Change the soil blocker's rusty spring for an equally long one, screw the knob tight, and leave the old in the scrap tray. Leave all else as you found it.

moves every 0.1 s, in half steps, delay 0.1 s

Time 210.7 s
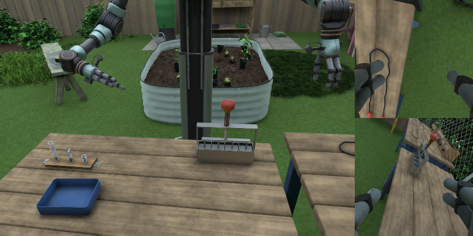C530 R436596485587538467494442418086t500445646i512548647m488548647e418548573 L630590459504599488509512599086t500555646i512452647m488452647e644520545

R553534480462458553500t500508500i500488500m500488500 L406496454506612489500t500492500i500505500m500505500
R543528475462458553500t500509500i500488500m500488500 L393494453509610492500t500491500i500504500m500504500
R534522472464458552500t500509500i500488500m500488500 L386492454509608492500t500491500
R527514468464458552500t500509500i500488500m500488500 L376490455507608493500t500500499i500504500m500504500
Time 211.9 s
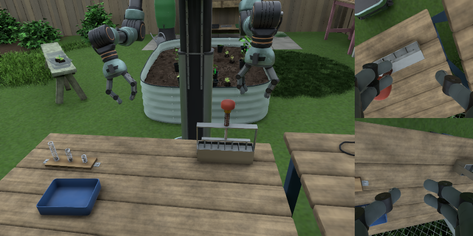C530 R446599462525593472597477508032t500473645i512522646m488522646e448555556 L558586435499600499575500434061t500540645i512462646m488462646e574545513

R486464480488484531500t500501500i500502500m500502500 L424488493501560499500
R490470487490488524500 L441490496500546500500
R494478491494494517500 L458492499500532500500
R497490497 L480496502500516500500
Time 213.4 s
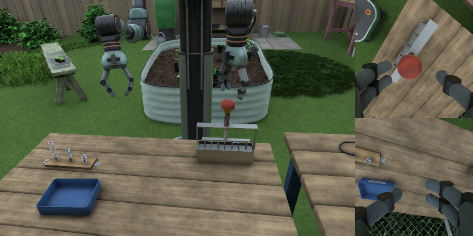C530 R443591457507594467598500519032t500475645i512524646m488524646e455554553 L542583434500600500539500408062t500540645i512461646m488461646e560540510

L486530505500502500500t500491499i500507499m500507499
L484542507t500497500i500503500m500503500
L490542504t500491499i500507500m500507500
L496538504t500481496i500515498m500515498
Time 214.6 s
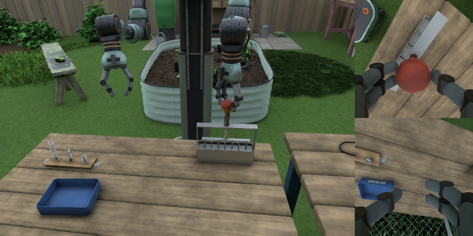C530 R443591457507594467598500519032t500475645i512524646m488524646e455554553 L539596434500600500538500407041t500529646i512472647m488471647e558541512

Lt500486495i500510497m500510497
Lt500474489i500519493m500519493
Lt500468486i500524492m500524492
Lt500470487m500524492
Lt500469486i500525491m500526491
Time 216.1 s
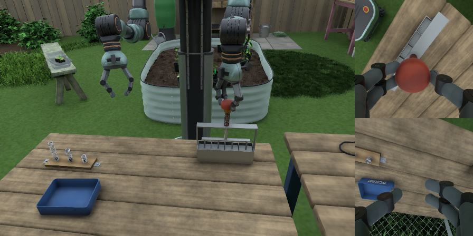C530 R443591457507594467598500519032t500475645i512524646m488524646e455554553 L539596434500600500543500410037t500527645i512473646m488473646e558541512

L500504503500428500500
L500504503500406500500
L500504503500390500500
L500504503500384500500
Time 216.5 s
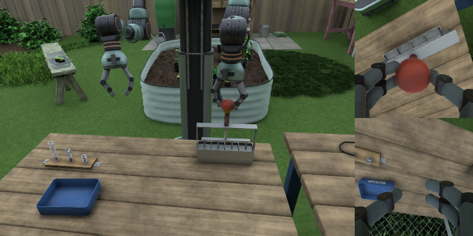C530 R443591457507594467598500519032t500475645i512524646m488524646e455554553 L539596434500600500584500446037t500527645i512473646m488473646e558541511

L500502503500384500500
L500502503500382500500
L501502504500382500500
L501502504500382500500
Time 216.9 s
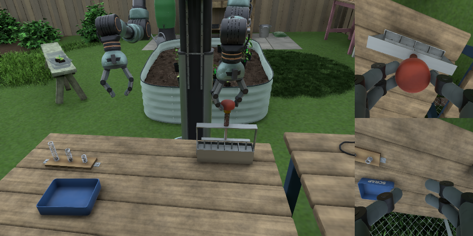C530 R443591457507594467598500519032t500475645i512524646m488524646e455554553 L539596434500600500597500526037t500527645i512473646m488473646e558541511

L500500503500384500500
L501500501500384500500
L501500501500384500500
L503500503500384500500
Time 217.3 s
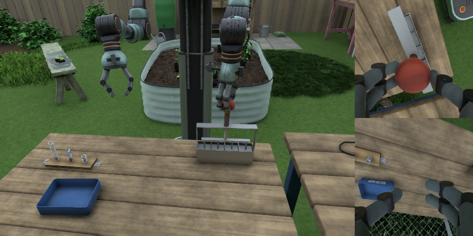C530 R443591457507594467598500519032t500475645i512524646m488524646e455554553 L539596434500600500546500589037t500527645i512473646m488473646e558541512

L503500503500382500500
L503498503500382500500
L503498503500384500500
L504498501500380500500
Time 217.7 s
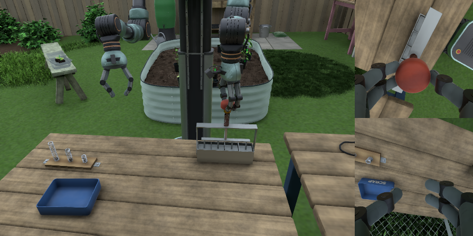C530 R443591457507594467598500519032t500475645i512524646m488524646e455554553 L538596434500600500465500594037t500527645i512473646m488473646e558541512

L504498501500384500500
L504496501500384500500
L504496501500382500500
L504496501500382500500
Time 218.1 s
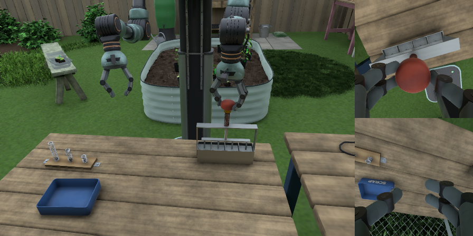C530 R443591457507594467598500519032t500475645i512524646m488524646e455554553 L538596434500600500407500537037t500527645i512473646m488473646e558541512

L503496503500384500500
L503494503500384500500
L503494503500382500500t500476491i500519494m500520494
L501494501499384501500t500492498i500507499m500507499
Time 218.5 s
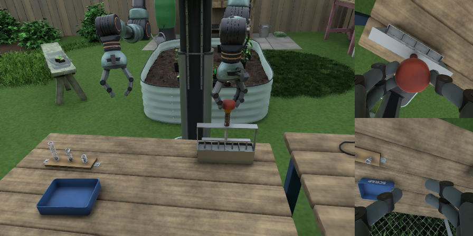C530 R443591457507594467598500519032t500475645i512524646m488524646e455554553 L539596434500600501410500456037t500527645i512473646m488473646e558541512

L500494503497390500500t500501500i500499500m500499500
L500494503500430500500t500502500i500498500m500498500
L500496503500470500500t500502500i500497500m500497500
Lt500503500i500496500m500496500
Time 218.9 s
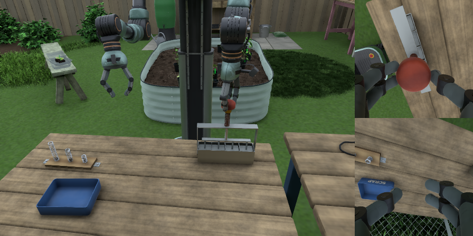C530 R443591457507594467598500519032t500475645i512524646m488524646e455554553 L539595434500600500453500412042t500530645i512471646m488471646e558541512

L501498504
hold
hold
Lt500501500i500499500
Lm500499500
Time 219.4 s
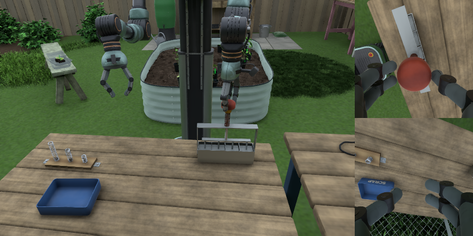C530 R443591457507594467598500519032t500475645i512524646m488524646e455554553 L539595434500600500454500411048t500533645i512468646m488468646e558542512

L500500503t500501500i500499500
hold
L500500503
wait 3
L500498503500546500500
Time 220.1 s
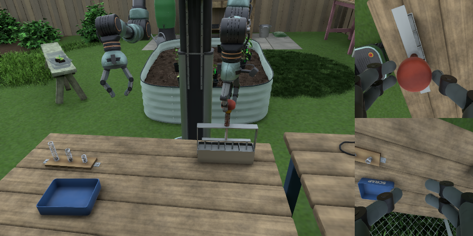C530 R443591457507594467598500519032t500475645i512524646m488524646e455554553 L539595434500600500454500411049t500534645i512467646m488467646e558542512

L500498503500592500500
L500496503500616500500
L500496503500614500500
L501498501500618500500
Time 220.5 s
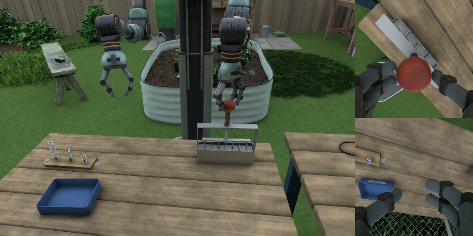C530 R443591457507594467598500519032t500475645i512524646m488524646e455554553 L539595434500600500416500445049t500534645i512467646m488467646e558542512

L501498501500618500500
L501498501500616500500
L500496503500618500500
L500498503500616500500
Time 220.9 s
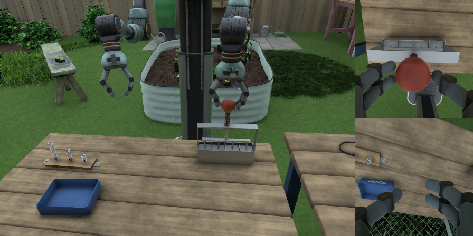C530 R443591457507594467598500519032t500475645i512524646m488524646e455554553 L539595434500600500403500526049t500534645i512467646m488467646e558541512

L500498503500616500500
L500498503500616500500
L501498501500616500500
L501498501500616500500
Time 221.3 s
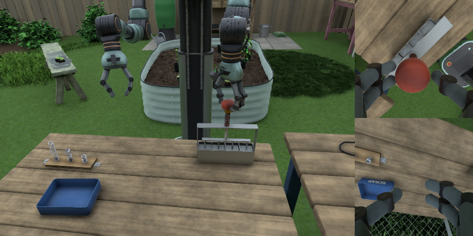C530 R443591457507594467598500519032t500475645i512524646m488524646e455554553 L539595434500600500454500589049t500534645i512467646m488467646e558541512

L503498503500614500500
L500496503500614500500
L500498503500616500500
L500498503500618500500
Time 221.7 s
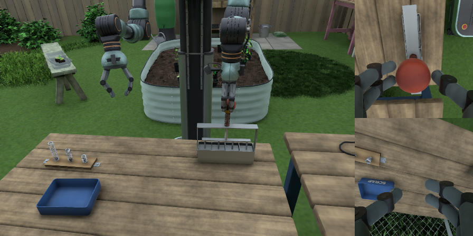C530 R443591457507594467598500519032t500475645i512524646m488524646e455554553 L539595434500600500535500594049t500534645i512467646m488467646e558541512

L500498503500618500500
L501498501500618500500
L501498501500616500500
L503498503500614500500
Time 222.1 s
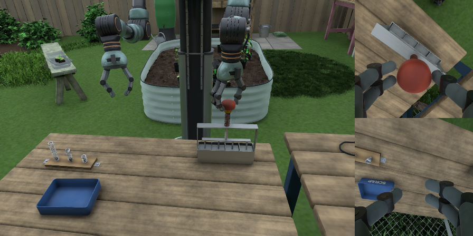C530 R443591457507594467598500519032t500475645i512524646m488524646e455554553 L539595434500600500593500536049t500534645i512467646m488467646e558541512

L500496503500614500500
L500498503500616500500
L500498503500616500500t500496500i500504500m500504500
L500498503500618500500t500495500i500505500m500505500
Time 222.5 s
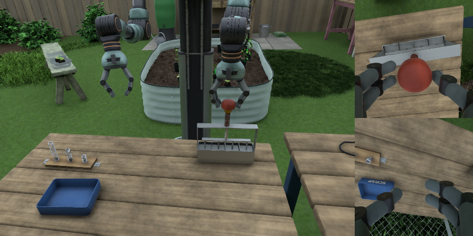C530 R443591457507594467598500519032t500475645i512524646m488524646e455554553 L539595434500600500590500457049t500534645i512467646m488467646e558541512

L500498503500610500500
L500498503500574500500t500501500i500505500m500505500
Li500504500m500505500
Lt500499500i500501500m500501500
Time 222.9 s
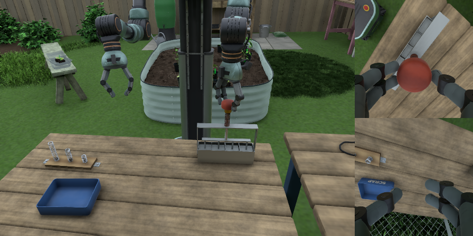C530 R443591457507594467598500519032t500475645i512524646m488524646e455554553 L539595434500600500540500408042t500531646i512472646m488472646e558541512

Lt500491498i500503499m500503499
L501498501500492500500t500484496i500507498m500507498
L501498501500454500500t500480495i500512497m500512497
L500496503500412500500t500482495m500513497
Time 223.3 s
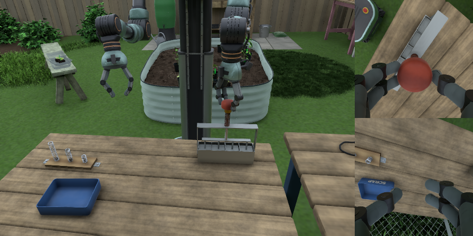C530 R443591457507594467598500519032t500475645i512524646m488524646e455554553 L539595434500600500540500408039t500530645i512474646m488474646e558541512

L500496503500388500500i500514496m500514496
L500498503500386500500
L500498503500382500500t500483495
L500498503500384500500
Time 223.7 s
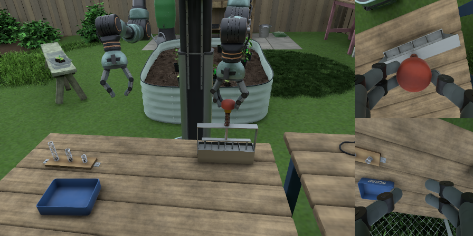C530 R443591457507594467598500519032t500475645i512524646m488524646e455554553 L539595434500600500590500456038t500529645i512474646m488474646e558541512

L499498504500384500500
L499498504500386500500
L499498504500384500500
L499498504500382500500
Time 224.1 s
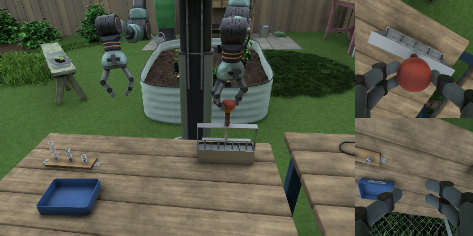C530 R443591457507594467598500519032t500475645i512524646m488524646e455554553 L539595434500600500593500536038t500529645i512474646m488474646e558541512

L499496504500382500500
L499496504500382500500
L499498504500384500500
L500496503500384500500
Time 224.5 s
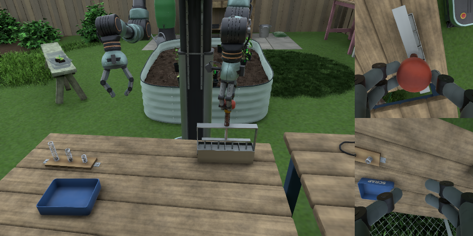C530 R443591457507594467598500519032t500475645i512524646m488524646e455554553 L539595434500600500535500594038t500529645i512474646m488474646e558541512

L499496501500382500500
L499496501500384500500
L499496501500384500500
L497496503500382500500
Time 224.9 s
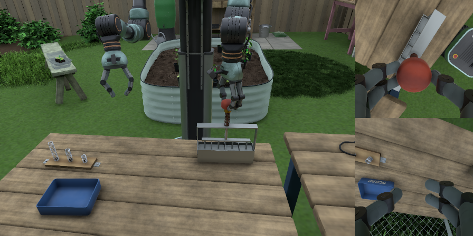C530 R443591457507594467598500519032t500475645i512524646m488524646e455554553 L539595434500600500455500589038t500529645i512474646m488474646e558541512

L499496501500384500500
L499498501500384500500
L500498503500384500500
L500496503499384499500
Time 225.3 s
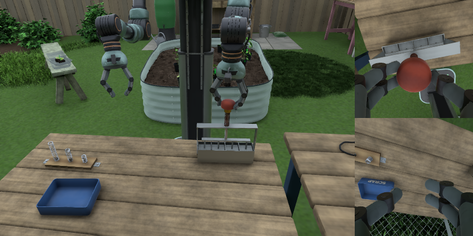C530 R443591457507594467598500519032t500475645i512524646m488524646e455554553 L539595434500600500403500526038t500529645i512474646m488474646e558541511

L500498503499384499500
L500498503500382500500t500487497i500510498m500510498
L500496503499384501500t500496499i500504499m500503499
L501496501500392500500t500501500i500499500m500499500
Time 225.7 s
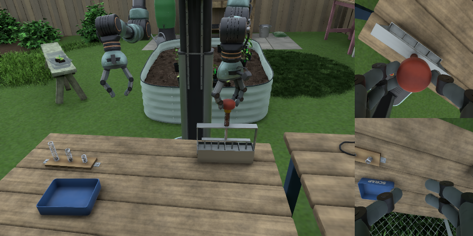C530 R443591457507594467598500519032t500475645i512524646m488524646e455554553 L539595434500600500416500446038t500529645i512474646m488474646e558541512

L501498501500430500500t500502500i500498500m500498500
L501498501500472500500t500503500i500497500m500497500
Lt500504500i500497500m500497500
Li500497500
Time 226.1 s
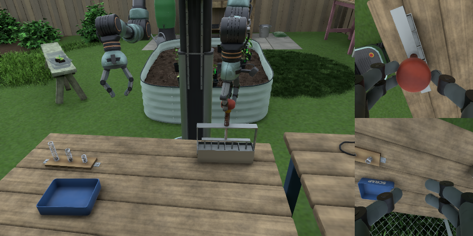C530 R443591457507594467598500519032t500475645i512524646m488524646e455554553 L539595434500600500454500411043t500531645i512472646m488471646e558541512

L500498503500508500500t500501500i500497500m500497500
L500498503500548500500
L500498503500590500500i500498500m500498500
L500498503500610500500
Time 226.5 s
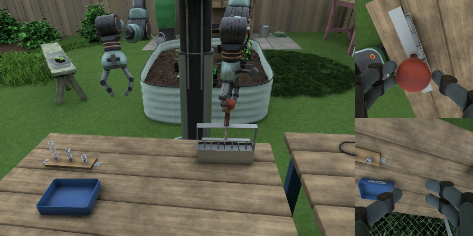C530 R443591457507594467598500519032t500475645i512524646m488524646e455554553 L539595434500600500443500418048t500534645i512468646m488469646e558541512

L500498503500614500500
L501498501500618500500
L501498501499616501500
L501496501499616501500
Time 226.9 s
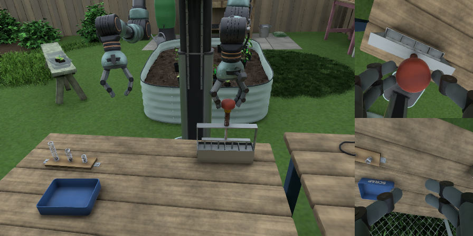C530 R443591457507594467598500519032t500475645i512524646m488524646e455554553 L539595434500600500401500485049t500534645i512467646m488468646e558541512

L501498504500618500500
L501498504500614500500
L500498503500618500500
L501498501500616500500
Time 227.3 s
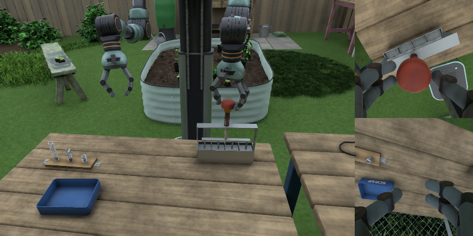C530 R443591457507594467598500519032t500475645i512524646m488524646e455554553 L539595434500600500422500563049t500534645i512467646m488468646e558541512

L500498503500618500500
L500498503500618500500
L500498503500616500500
L501498501500616500500
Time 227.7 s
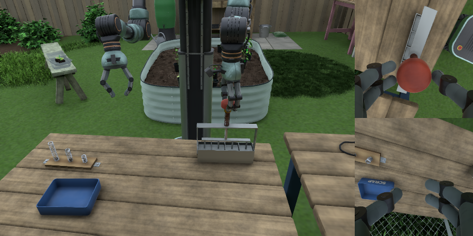C530 R443591457507594467598500519032t500475645i512524646m488524646e455554553 L539595434500600500494500600049t500534645i512467646m488468646e558541512

L501496501500616500500
L501496501500618500500
L500498503500618500500
L500498503500616500500
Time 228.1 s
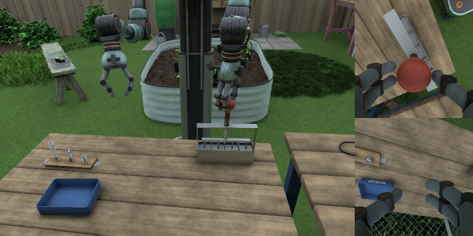C530 R443591457507594467598500519032t500475645i512524646m488524646e455554553 L539595434500600500570500571049t500534645i512467646m488468646e558541512

L500498503500616500500
L500498503500618500500
L500498503500616500500
L501498501500616500500
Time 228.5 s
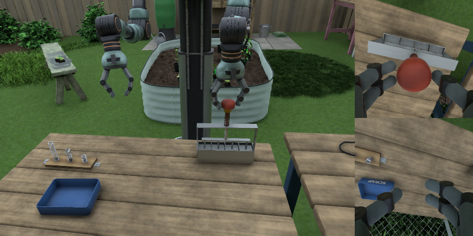C530 R443591457507594467598500519032t500475645i512524646m488524646e455554553 L539595434500600500600500496049t500534645i512467646m488468646e558541512

L501498501500618500500t500496500i500504500m500504500
L501498501500616500500t500495500m500505500
L500498503500610500500i500505500
L500498503500570500500t500495500i500505500m500505500
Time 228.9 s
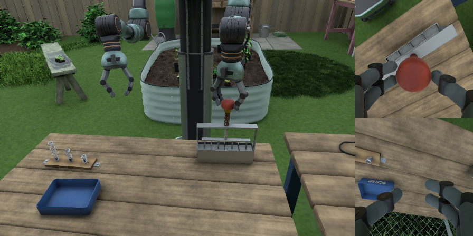C530 R443591457507594467598500519032t500475645i512524646m488524646e455554553 L539595434500600500564500424044t500531645i512470646m488470646e558541512

Lt500501500m500501500
L501498504500504500500t500497500i500502500m500502500
Lt500490497i500506498m500507498
L501498501500492500500t500482495i500511497m500512497
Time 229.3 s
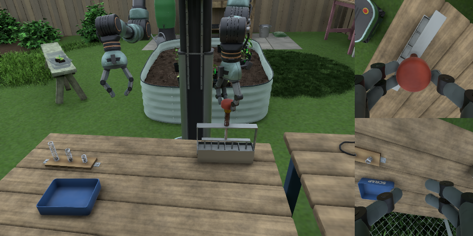C530 R443591457507594467598500519032t500475645i512524646m488524646e455554553 L539595434500600500538500408041t500531646i512472647m488472647e558541512

L501498501500454500500t500482495i500512497m500513497
L500496503499412501500t500482495i500513497m500513497
L501496504499390501500m500514497
L500498503500382500500
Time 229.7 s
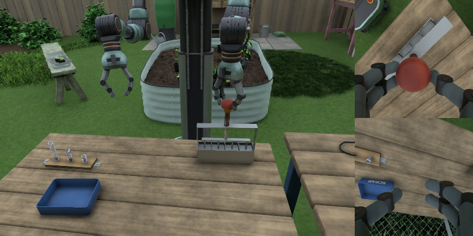C530 R443591457507594467598500519032t500475645i512524646m488524646e455554553 L539595434500600500564500423038t500528645i512473646m488473646e558541512

L500498503500382500500
L500498503500384500500
L500498503500382500500
L500498503500384500500
